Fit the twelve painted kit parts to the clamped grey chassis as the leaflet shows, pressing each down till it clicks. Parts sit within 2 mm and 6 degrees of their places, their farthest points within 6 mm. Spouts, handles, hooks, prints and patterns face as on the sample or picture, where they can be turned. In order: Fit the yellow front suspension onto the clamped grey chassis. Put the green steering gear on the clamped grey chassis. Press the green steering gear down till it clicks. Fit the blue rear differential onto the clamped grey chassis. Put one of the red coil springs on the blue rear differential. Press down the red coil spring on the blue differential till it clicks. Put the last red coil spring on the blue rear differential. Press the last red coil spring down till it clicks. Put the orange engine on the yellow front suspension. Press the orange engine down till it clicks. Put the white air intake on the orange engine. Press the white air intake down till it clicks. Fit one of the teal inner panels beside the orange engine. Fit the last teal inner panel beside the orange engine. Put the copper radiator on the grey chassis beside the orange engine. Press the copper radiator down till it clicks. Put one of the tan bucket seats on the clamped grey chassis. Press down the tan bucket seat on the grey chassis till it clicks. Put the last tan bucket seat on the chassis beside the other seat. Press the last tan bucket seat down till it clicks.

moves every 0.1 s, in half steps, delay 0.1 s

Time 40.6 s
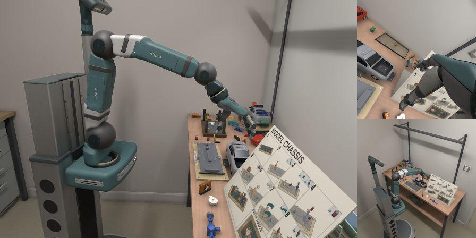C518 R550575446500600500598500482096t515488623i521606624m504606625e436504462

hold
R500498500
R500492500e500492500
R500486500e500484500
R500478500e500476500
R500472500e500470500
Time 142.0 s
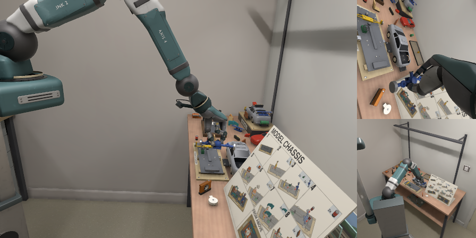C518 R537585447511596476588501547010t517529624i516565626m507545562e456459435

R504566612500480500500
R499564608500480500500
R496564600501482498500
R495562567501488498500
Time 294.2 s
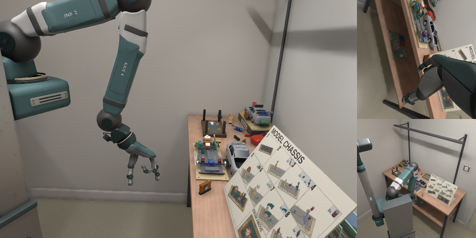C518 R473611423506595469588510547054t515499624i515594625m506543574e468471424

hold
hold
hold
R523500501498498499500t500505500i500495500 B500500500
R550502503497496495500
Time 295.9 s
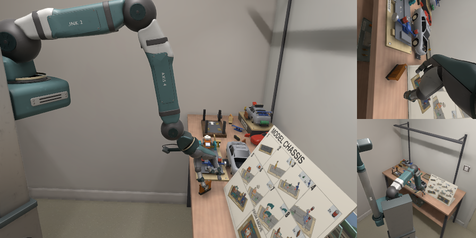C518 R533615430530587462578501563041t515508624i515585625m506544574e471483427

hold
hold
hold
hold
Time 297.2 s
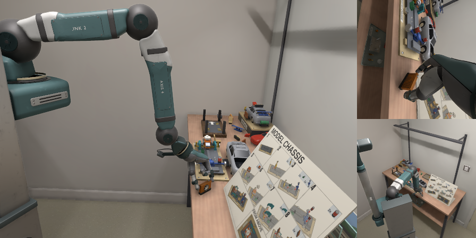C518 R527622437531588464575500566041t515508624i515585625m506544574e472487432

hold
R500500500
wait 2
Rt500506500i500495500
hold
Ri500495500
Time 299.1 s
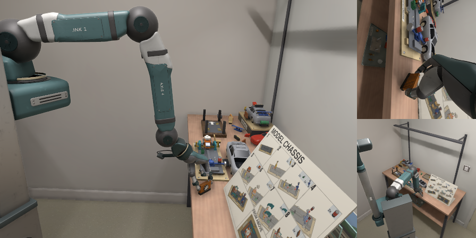C518 R526622437531588464576500566031t515515624i515578626m506544567e472488432

R498456490500502500500
R495436472500506500500m500500497
R491418452500510500500
R487406436500512500500
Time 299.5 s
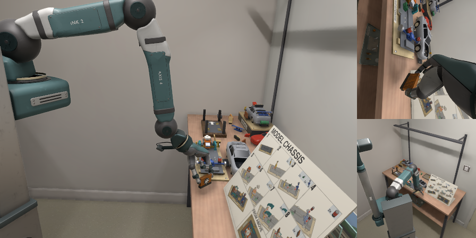C518 R526612434530588463577500563031t515515624i515578626m506544564e470480430

R483402427500514500500m500501499
R480400425500516500500
R481412433500514500500
R483432446499510502500
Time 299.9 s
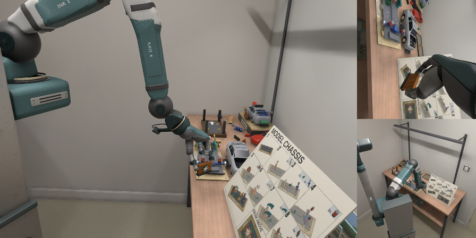C518 R522591419527588461584499555031t515515624i515578626m506545563e463460422

R490456462499508502500
hold
R500496494
hold
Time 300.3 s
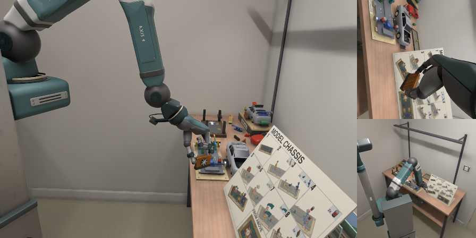C518 R520583413524588459586500551031t515515624i515578626m506545563e457451417

hold
B500500505
B500500518
R502500501 B500500537
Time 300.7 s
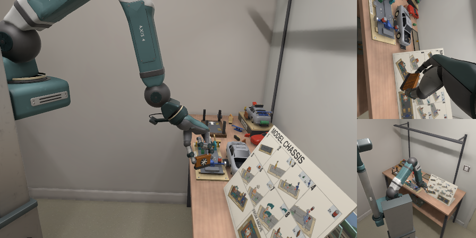C518 R520583416525588460585500553031t515515624i515578626m506545563e457451419

R500500503 B500500553
B500500561
R499500502 B500500560
B500500553
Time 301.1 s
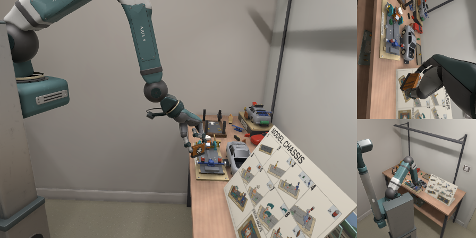C518 R516583439531588465575500566031t515515624i515578626m506545563e453451431

B500500538
R500500500 B500500520
R501500498 B502500504
B507500497
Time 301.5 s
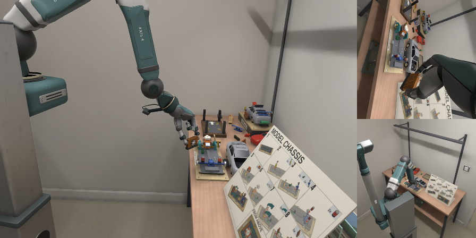C518 R513583449534588467570500572031t515515624i515578626m506545563e451451436

R500500500 B514500496
B520500497
B526500496
B531500495
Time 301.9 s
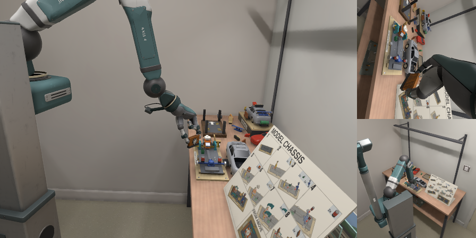C518 R516583454533588466571500571031t515515624i515578626m506545563e453451443

B537500494
B543500493
B548500491
B552500490
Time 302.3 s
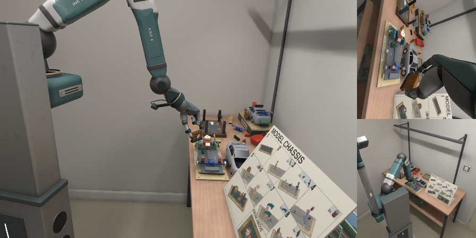C518 R520583469533588466572500569031t515515624i515578626m506545563e458451459

B556499488
B560499487
B564499488
B568499488
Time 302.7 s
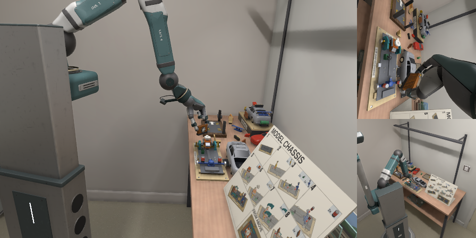C518 R527583486532588465575500567031t515515624i515578626m506545563e463451475

B569499487
B571499486
B573499486
B575499485
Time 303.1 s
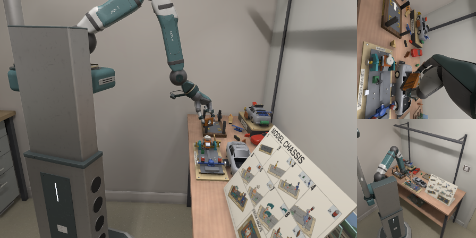C518 R538583512530588463578500563031t515515624i515578626m506545563e475451508

B574499486
B574499486
B573499486
B572499485
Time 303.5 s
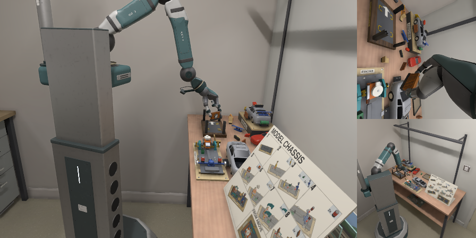C518 R548583534528588462580500560031t515515624i515578626m506545563e483451528

B571499486
B569499487
B566499487
B562499487
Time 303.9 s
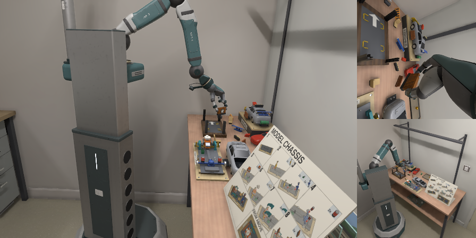C518 R561583559527588461583500556031t515515624i515578626m506545563e497451559

B559499489
B555499490
B550500491
B546500492
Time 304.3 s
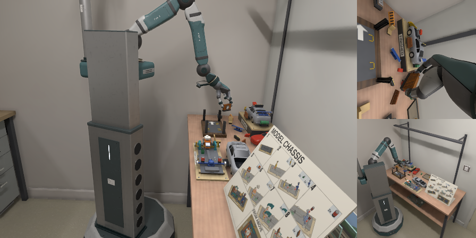C518 R570583574525588460584500554031t515515624i515578626m506545563e505451575

B540500491
B535500491
B529500494
B523500495
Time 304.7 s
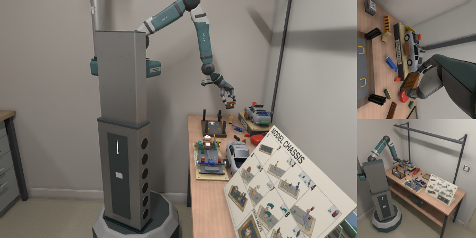C518 R577583586524588459586500552031t515515624i515578626m506545563e513451589

B517500496
B511500497
hold
hold
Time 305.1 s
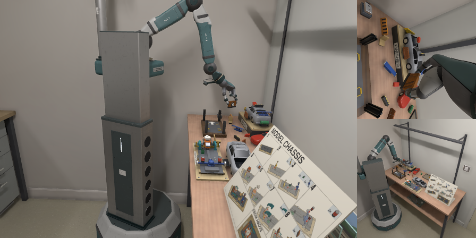C518 R580583591524588459586500551031t515515624i515578626m506545563e517451596

hold
R491504477500506500500 B500500500
R482508453500512500500
R469512426500518500500
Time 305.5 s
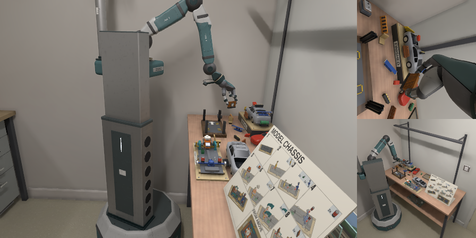C518 R578584586522588458588500548031t515515624i515578626m506545563e517451593

R456516407500522500500
R447518396500524500500
R440518395499526502500
R433518397499528502500
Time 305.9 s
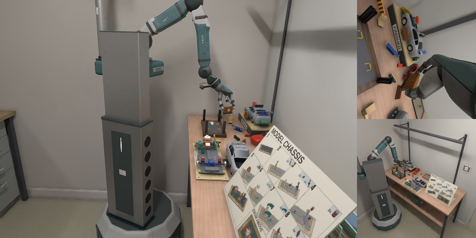C518 R569587569516588456594500534031t515515624i515578626m506545563e516452584

R427520397500528500500
R421520402500528500500
R418520408499528502500
R414522415499528502500
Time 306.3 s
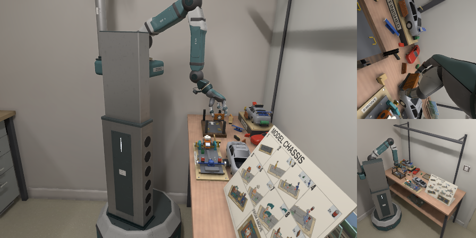C518 R553591548506589454599500514031t515515624i515578626m506545563e514455570

R418526427499526502500
R444536452500518500500
R474544478
R494532492499502502500
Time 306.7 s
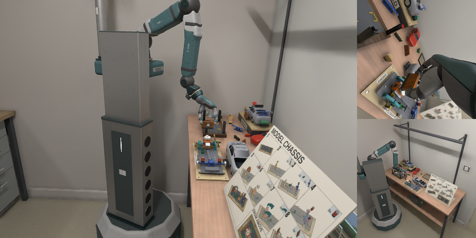C518 R539598536499589454600500498031t515515624i515578626m506545563e511460558

hold
hold
hold
hold
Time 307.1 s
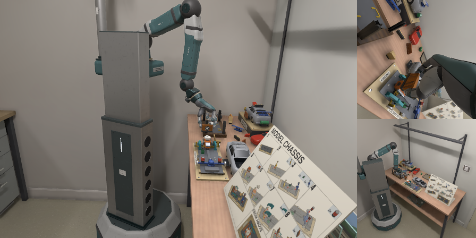C518 R538601535498589454600501498031t515515624i515578626m506545563e512464556

R500500500
hold
hold
hold
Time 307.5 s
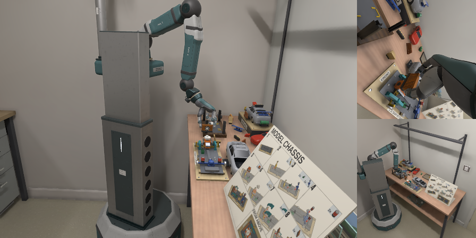C518 R538601535498588453600501498031t515515624i515578626m506545563e512464555

R500518500
R498538499
R498550499
R498552499
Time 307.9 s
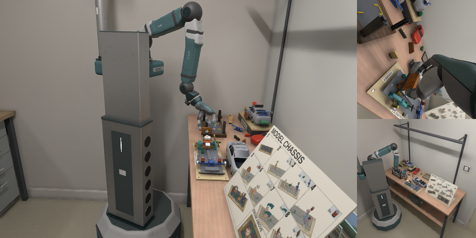C518 R538608535498588453600501498031t515515624i515578626m506545563e514471554

R500544500
R500532500
R499518502
hold
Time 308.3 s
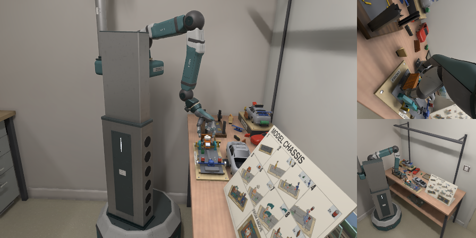C518 R538615535498588453600501498031t515515624i515578626m506545563e516477552

R502504501
R502506501
R500506500
R500506500
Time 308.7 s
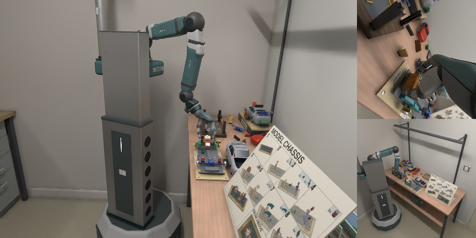C518 R538616535498588453600501498031t515515624i515578626m506545563e517479552

hold
hold
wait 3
Rt502529493i503471492
Rt504539488i505462487
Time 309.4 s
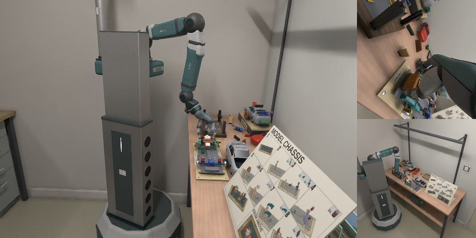C518 R538616535498588453600501498031t515515624i515578626m506545563e517480552

hold
R497502500t503539488i501460486
R499508504t502538488
R500512503t506536489i494463485
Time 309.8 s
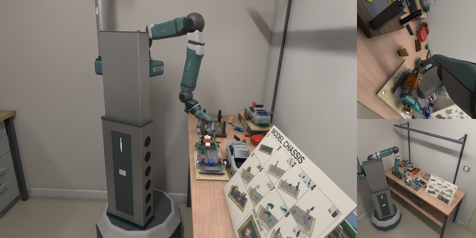C518 R538616535498589453600501498025t512520624i522575626m506545563e517480552

R500510494t512536488
R498512490t514537488
R498516490
R496520489t514538487i503464486
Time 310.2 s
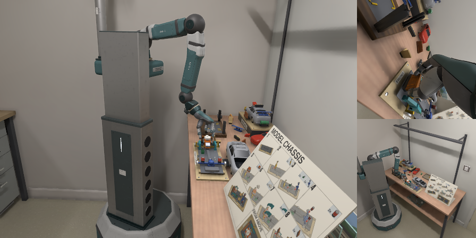C518 R538618536499588453600500499027t510518624i517574625m506545563e518482553

Rt508538488
hold
R498516487
hold
hold
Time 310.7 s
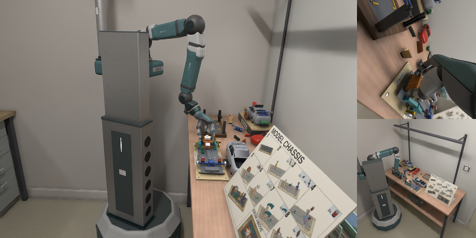C518 R538618536500588453600500499027t508518624i517574625m506545563e518482553

R498512487t505520496i501481495
R499506486t501500500i499500500
R500502487t500498500i500502500
R500498487t500496500i500505500
Rt503490500i500512501m500499503
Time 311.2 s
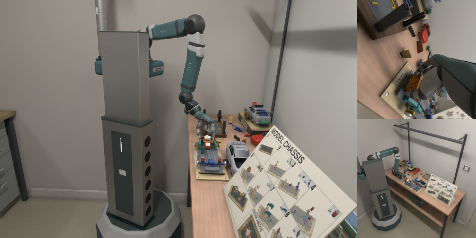C518 R538618536499588453600500499029t508515624i517574625m506545563e518482553

R499500492t506489500i499516500m500499506
Rt505494501i497518500m500500506
Rt504500500i498506499m500500506
Ri499497500m500500506
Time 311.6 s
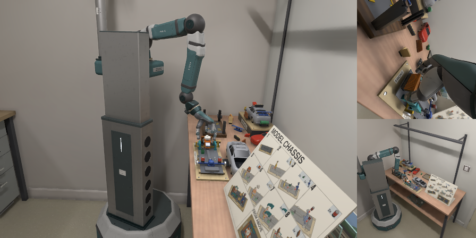C518 R538618535498588453600501498047t513505624i515591625m506544569e517481552

Ri500494500
Rt501501500
hold
hold
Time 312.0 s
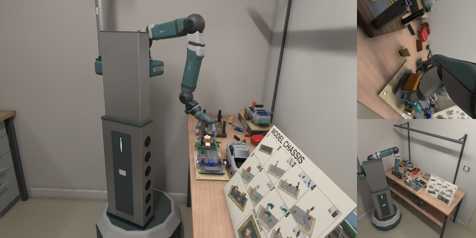C518 R538618535498588453600501498042t515508624i515586625m506544574e517481552

hold
hold
R500486500
R502468501
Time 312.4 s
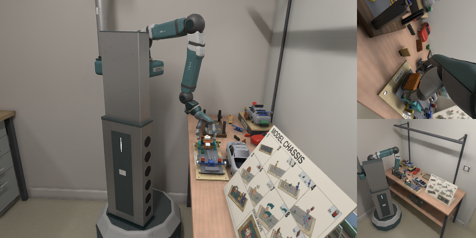C518 R538618535498588453600501498042t515508624i515586625m506544574e517481552

R509454511504502495500
R519446530507502492500
R534444556512502486500
R545446579517502480500
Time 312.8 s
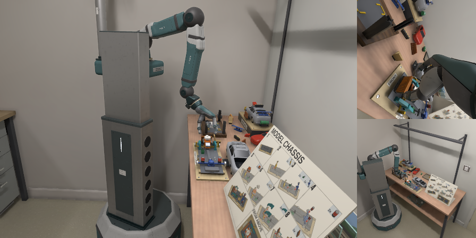C518 R541607539502590457600497497042t515508624i515586625m506544574e517469558

R546450590521502479500
R541454591523502480500
R529464573519502484500
R521474555515500489500
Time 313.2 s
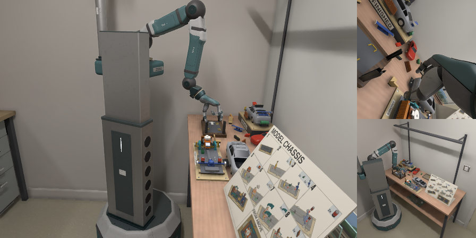C518 R550598556513594469599484494042t515508624i515586625m506544574e518463568

R512486532508500494500
hold
R500500503
hold
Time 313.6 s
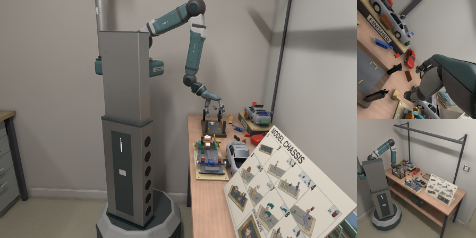C518 R553594563518595475598480492042t515508624i515586625m506544574e519461573

B499500499
B492500491
B478500477
B462501461
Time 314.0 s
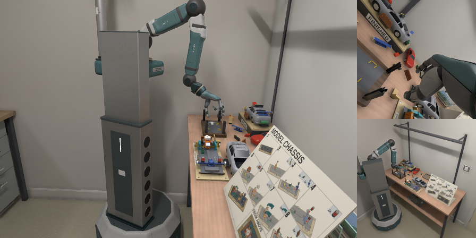C518 R551594557517595474597480490042t515508624i515586625m506544574e517461568

B450502448
B445503443
R499500502 B446503445
B452502452
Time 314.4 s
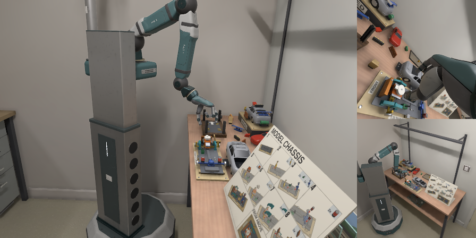C518 R536594524513595472595480476042t515508624i515586625m506544574e506461544

B464501464
B479501478
hold
R503500505
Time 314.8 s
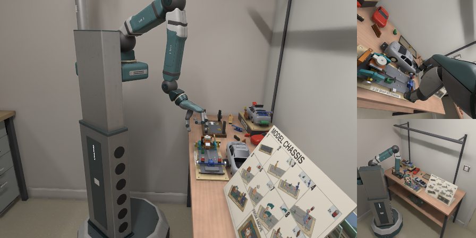C518 R523594504511595472592480467042t515508624i515586625m506544574e494461523

hold
hold
hold
hold
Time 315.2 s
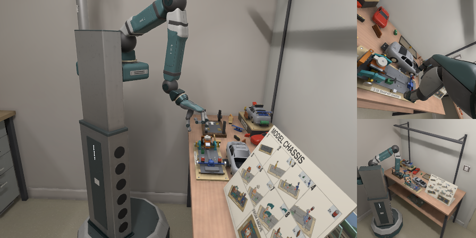C518 R523594505511595471592480468042t515508624i515586625m506544574e494461523

R502500501
hold
hold
Rt503502501i500502500m500500501
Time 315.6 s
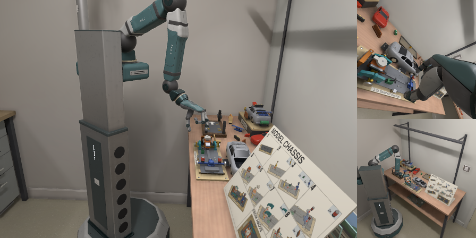C518 R524594505511595471592480468042t515508624i515586625m506544574e494461523

Rt524514501i501512499m500501515
Rt548538490i505535490m498524543
Rt551560472i508548478m497575546
Rt526572457i509541475m499605510
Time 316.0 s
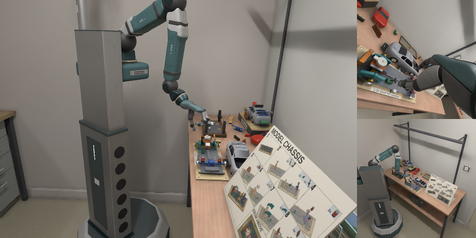C518 R524594505511595471592480468036t553531621i518610620m504554607e494461523

Rt493563457i507523481m501583483
Rt481538474i504509491m501539477
Rt490512492i501499501m500506496
Rt496495505i495482517m499484511
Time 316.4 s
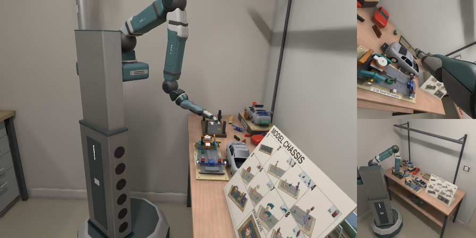C518 R524594505511595471592480468029t560602575i526642599m504651604e494461523

Rt494480513i491450529m499430519
Rt483467512i492422523m501401486
Rt472457502i496428509m503419457
Rt472462494i501454498
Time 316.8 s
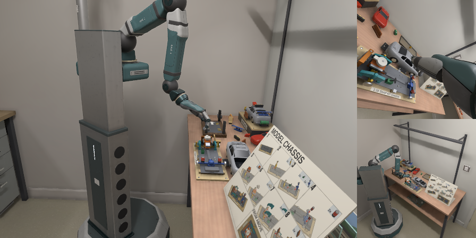C518 R524594505511595471592480468000t543571588i516567628m505551599e494461523

Ri501479496
Rt489488497i500495499m501498493
Rt496497498m500500495
R505504510503500497500t498498499i500498499
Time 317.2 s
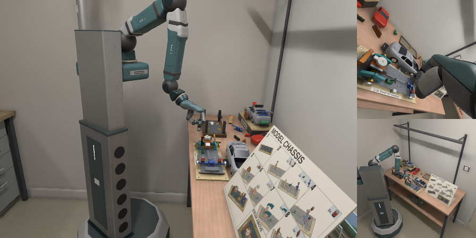C518 R524594505511595471592480468000t523545582i517550625m506543576e494461523

R515510526507500492500t499499499
R528518548512500486500t498499498
R540526569519500482500i500499500
R545532586524500478500t499500499i500498500
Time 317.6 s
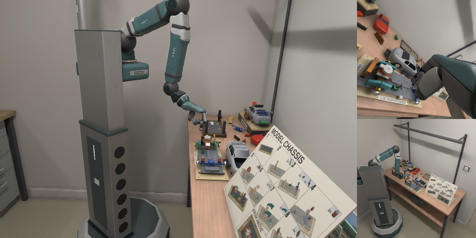C518 R529598515519596479590474465000t521544580i517548624m506543574e500466528

R542534595525500477500i500499500
R533536587523500480500
R521540558517500486500i500501500
R511534533509500492500
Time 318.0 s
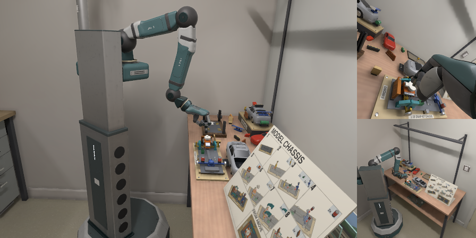C518 R537606532532595495586468460000t521544580i517547624m506543574e508478537

R504518514
hold
Ri500502501
hold
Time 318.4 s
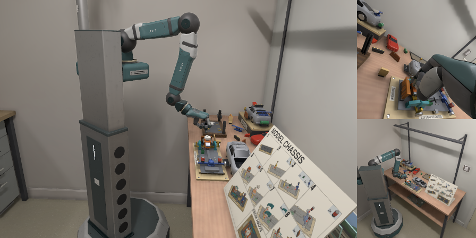C518 R537608533534594496586468460000t521544580i518546624m506543574e510481538

hold
hold
hold
R500514500
R502526501
